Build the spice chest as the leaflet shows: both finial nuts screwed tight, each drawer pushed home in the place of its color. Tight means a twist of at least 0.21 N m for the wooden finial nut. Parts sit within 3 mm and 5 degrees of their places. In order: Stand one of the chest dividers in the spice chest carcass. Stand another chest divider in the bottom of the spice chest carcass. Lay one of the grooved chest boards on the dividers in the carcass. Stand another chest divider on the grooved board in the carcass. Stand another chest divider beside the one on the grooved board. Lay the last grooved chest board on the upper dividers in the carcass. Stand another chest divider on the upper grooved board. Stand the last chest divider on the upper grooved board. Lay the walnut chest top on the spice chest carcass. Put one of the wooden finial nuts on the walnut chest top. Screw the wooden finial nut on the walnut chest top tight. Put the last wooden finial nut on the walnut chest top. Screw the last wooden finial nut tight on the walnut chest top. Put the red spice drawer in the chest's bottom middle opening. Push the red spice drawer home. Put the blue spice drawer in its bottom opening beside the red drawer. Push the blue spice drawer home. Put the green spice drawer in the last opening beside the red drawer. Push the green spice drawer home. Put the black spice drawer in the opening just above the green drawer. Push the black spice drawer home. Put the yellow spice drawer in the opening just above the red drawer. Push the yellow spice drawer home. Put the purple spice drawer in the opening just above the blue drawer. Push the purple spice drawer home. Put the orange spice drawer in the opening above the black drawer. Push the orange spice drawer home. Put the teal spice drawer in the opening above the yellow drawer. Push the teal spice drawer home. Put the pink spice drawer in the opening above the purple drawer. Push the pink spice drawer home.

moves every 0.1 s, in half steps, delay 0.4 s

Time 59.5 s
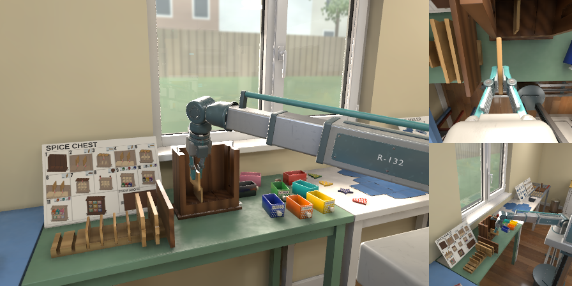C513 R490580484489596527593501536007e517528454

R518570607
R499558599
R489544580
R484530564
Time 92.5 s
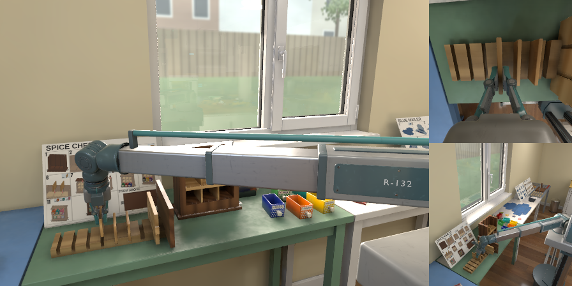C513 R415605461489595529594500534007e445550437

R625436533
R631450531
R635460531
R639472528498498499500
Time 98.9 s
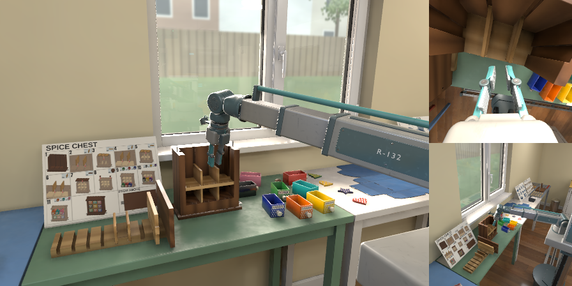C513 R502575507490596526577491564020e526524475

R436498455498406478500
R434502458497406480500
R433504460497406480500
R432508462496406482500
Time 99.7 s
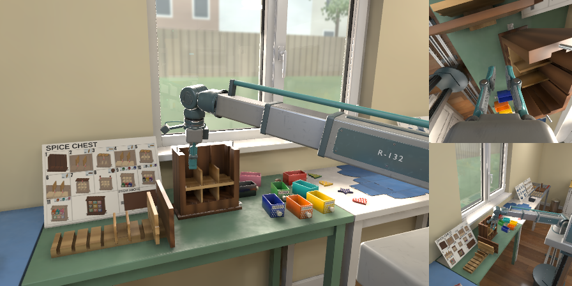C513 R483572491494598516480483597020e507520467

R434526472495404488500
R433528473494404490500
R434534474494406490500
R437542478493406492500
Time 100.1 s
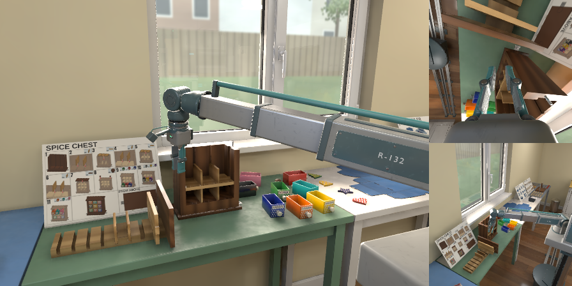C513 R472574485496599511433489573020e495521465

R444554482492406494500
R449564484492408494500
R464572490493428496500
R478570495495450497500
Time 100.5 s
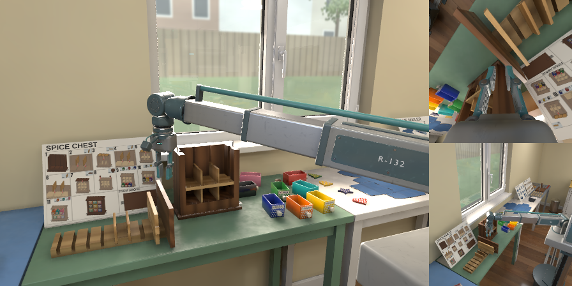C513 R461579480498600506404496528020e484525464

R491552500498472499500
R497532501
R498514499
R500506500
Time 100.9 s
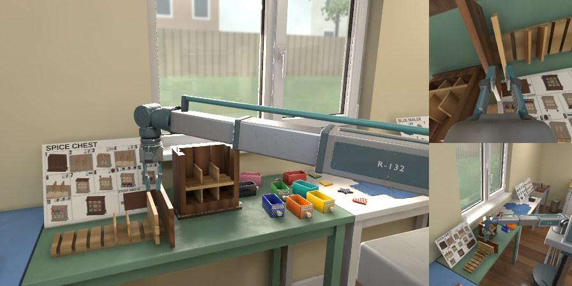C513 R452588478500600501402500479020e474533465

hold
hold
hold
R500524500
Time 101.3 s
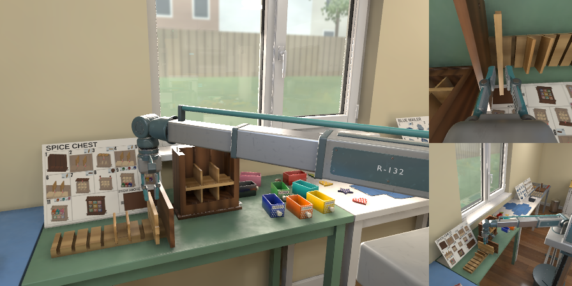C513 R451595478500600500406500467020e473539465

R499546502
R499568502
R501570503
R501550503499500502500
R500528500
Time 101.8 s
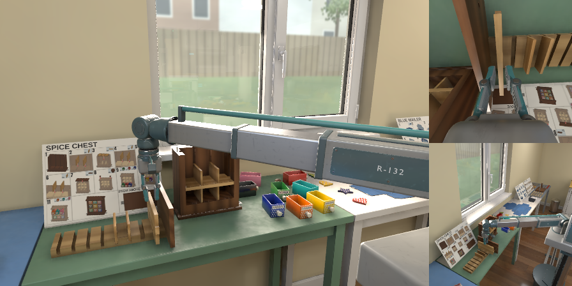C513 R451596478500600501406500467020e473540465

hold
R500502500500500500480
R500500500
hold
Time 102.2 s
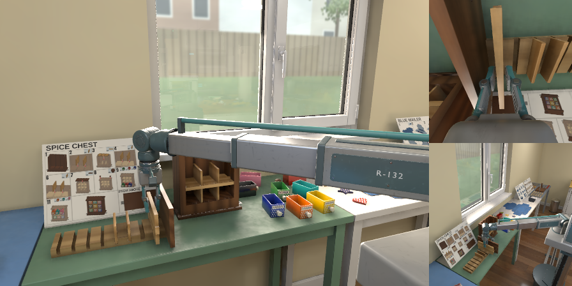C513 R451606478500600500406500467020e473549465

hold
hold
hold
hold
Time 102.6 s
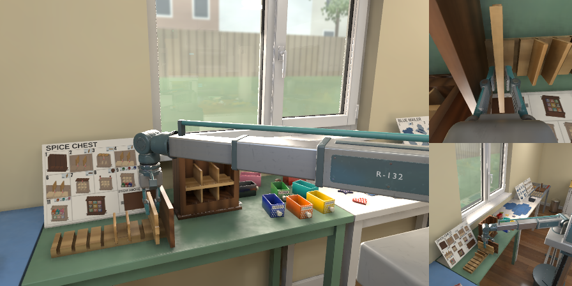C513 R451608478500600500406500467014e473550466

hold
R500476500
R500450500
R499420502499502502500
R499400502496508507500
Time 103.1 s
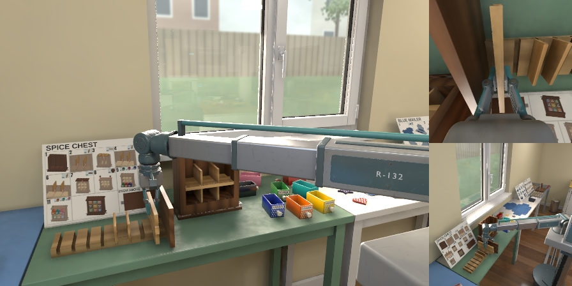C513 R451608478500600500406500467012e473550466

R497382505494522520500
R497366510491538534500
R499356515492552550500
R503354520493562560500
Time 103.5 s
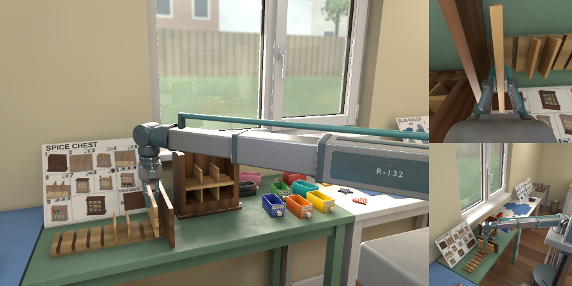C513 R451600478499600500406499467012e473545466

R511354526498568564500
R521358529504570565500
R538364536510570566500
R555378541515570565500
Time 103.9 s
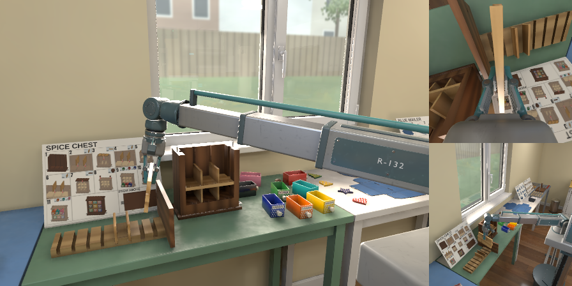C513 R450578480480598498403480488012e481528468

R580402545524570562500
R603428550528570558500
R620460550536570555500
R630484549541570551500
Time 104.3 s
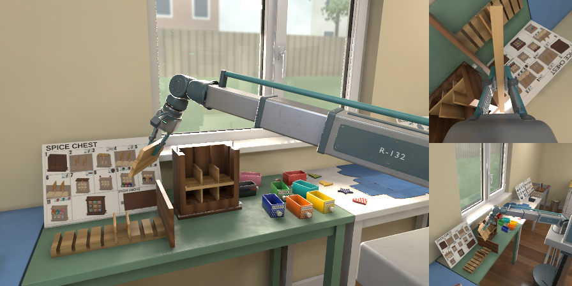C513 R454556485448584514419446523012e501514464

R625506541543564543500
R613518535542558536500
R599526535540552530500
R592536540541550526500
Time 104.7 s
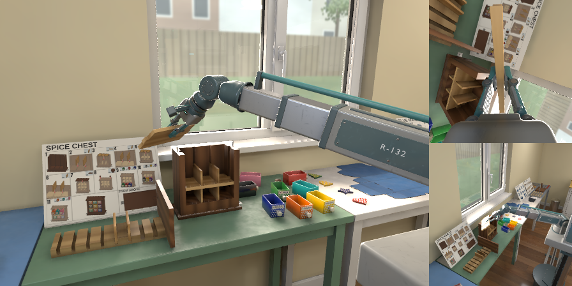C513 R471544493437560550454420538012e524514453

R586546548539546521500
R561558555533536515500
R535566562522524509500
R509564559513514505500
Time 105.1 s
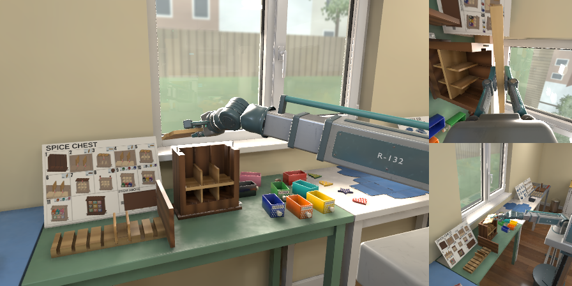C513 R489547499449533579484406529012e538529441

R494554549
R492536532
R495520518
R498510508
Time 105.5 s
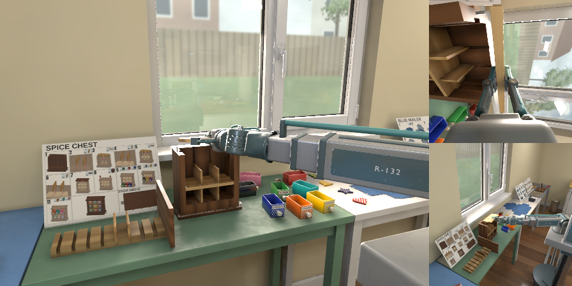C513 R499556508463514592497401514012e540546441

hold
hold
hold
hold
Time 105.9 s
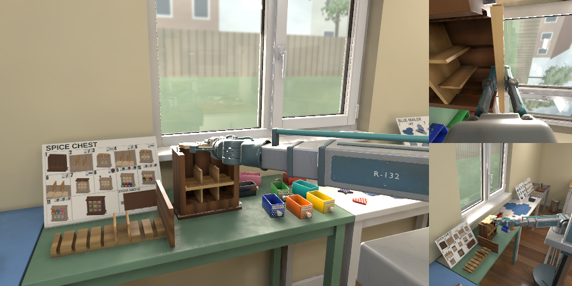C513 R498562514465513593497401513012e538553446

R500504500
R501510498
R501512498
R501510498
R504506502
R505504503
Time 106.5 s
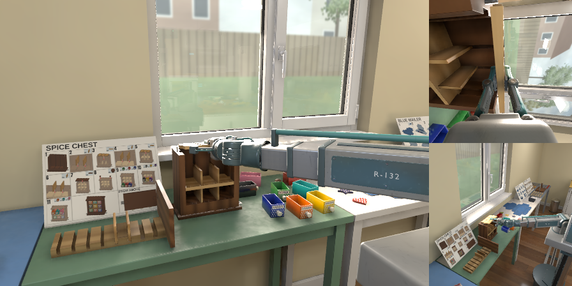C513 R498563514465513593497401513012e538554446

R503504506501500498500
R501506507502500496500
R497506510
R496506512
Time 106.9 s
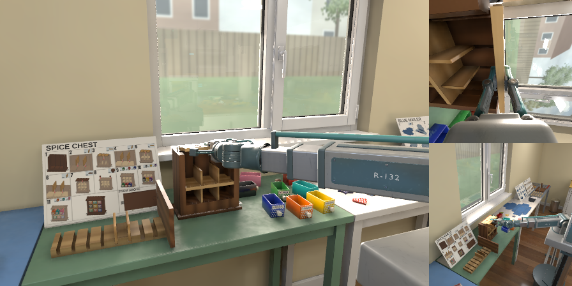C513 R498564514465513593497401513012e538555446

R496506512503502499500
R497506510504502500500
R499506506510500503500
R501506503515500506500
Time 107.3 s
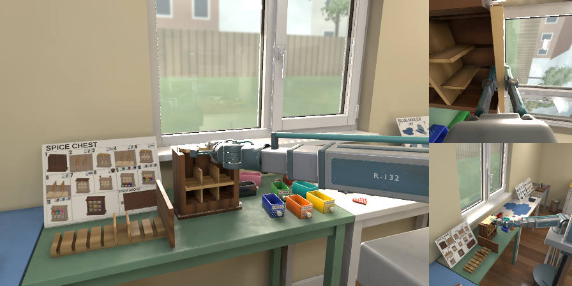C513 R498565515465513593496401512012e538556447

R501506503517500507500
R499508502517500507500
R500510500
R500512500507500504500
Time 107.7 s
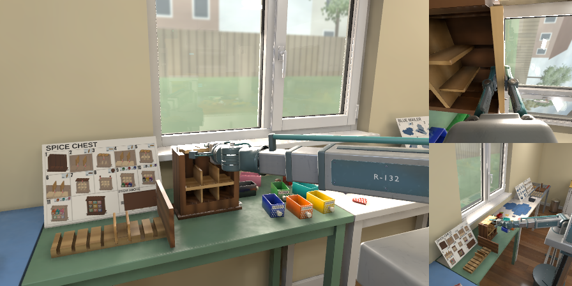C513 R497566516465510593496401510012e537558448

hold
hold
R500502500
hold
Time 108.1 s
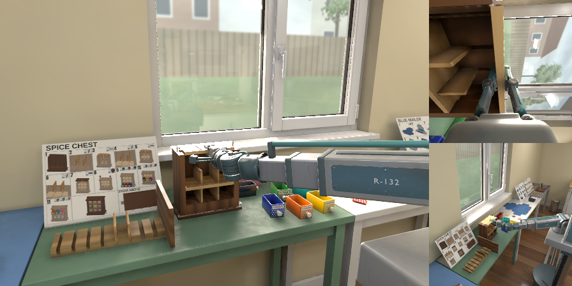C513 R497567516465501594499400501012e537563448

hold
R500524500
R500548500
R500570500
R500574500
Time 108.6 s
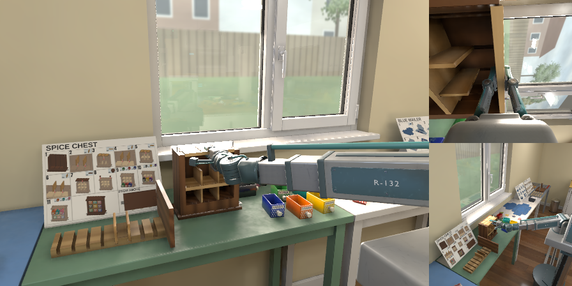C513 R497569516465500594500400500012e537565448

R500564500
R500548500
R502528501
hold
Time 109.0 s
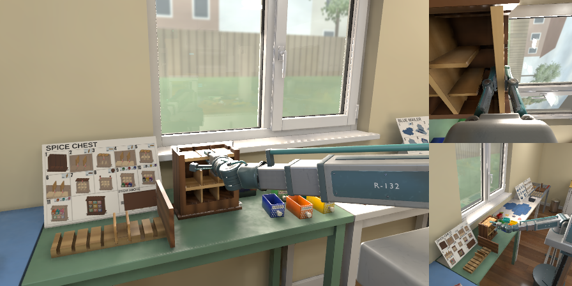C513 R497575516465499594500400500012e537570448

hold
R500504500
hold
hold
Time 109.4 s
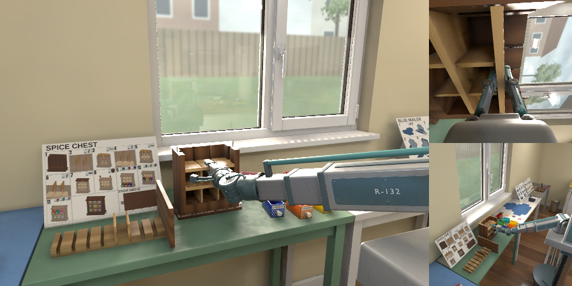C513 R497584516465500594500400500012e537577448

R500504500498500499513
hold
hold
hold
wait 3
